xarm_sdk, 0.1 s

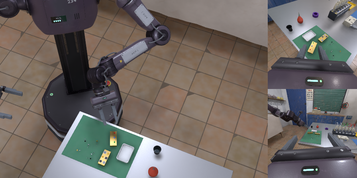R 432 -280 218, 42 90 -10, 90 -41 12, 110. L 537 96 106, 76 10 -64, 13 -99 0, 42. Camera 1293 -17 1598, -51 14 -85, 24 97 2
right.set_servo_cartesian([432.1, -280.0, 218.4, 129.3, -80.8, 116.0])
right.set_gripper_position(850)
left.set_servo_cartesian([537.0, 96.4, 106.1, 179.9, -50.0, 7.5])
left.set_gripper_position(322)

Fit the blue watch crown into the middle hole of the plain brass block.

right.set_servo_cartesian([432.4, -279.8, 218.4, 129.3, -80.7, 116.0])
left.set_servo_cartesian([529.7, 95.2, 111.9, 180.1, -49.4, 7.8])
left.set_gripper_position(464)
